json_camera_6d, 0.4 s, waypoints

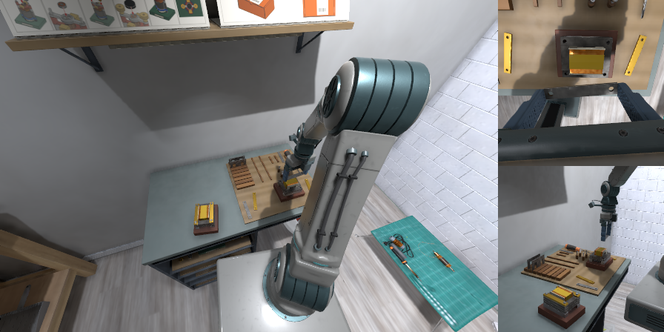R 207 40 742, -1 68 73, 92 -28 27, 96. Base. Camera 748, 0 -68 -73
{"arm": {"position": [0.207, 0.040, 0.742], "rotation": [-0.394, -0.677, 0.621, 0.919, -0.283, 0.274], "gripper": 0.096}, "base": [0.000, 0.000, 0.000]}

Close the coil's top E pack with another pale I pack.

{"arm": {"position": [0.219, 0.092, 0.784], "rotation": [-0.301, -0.702, 0.645, 0.954, -0.215, 0.211], "gripper": 0.094}, "base": [0.000, 0.000, 0.000]}
